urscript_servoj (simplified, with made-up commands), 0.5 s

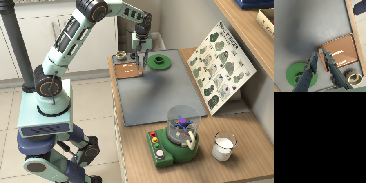R joints -10 32 27 98 -17 54 139, 464 250 75, -1 0 -100, -100 10 1, 20. Torso joints 336. Base. Camera 246 -964 1080, 12 71 -70, 99 -16 0
servoj([-0.1715, 0.5662, 0.4652, 1.7178, -0.2971, 0.9423, 2.4222])
rq_move(217)
set_torso([0.336])
set_base([0.000, 0.000, 0.0000])

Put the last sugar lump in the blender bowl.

servoj([-0.1995, 0.5746, 0.4245, 1.7430, -0.2898, 0.8922, 2.5318])
set_base([0.000, 0.000, 0.0001])
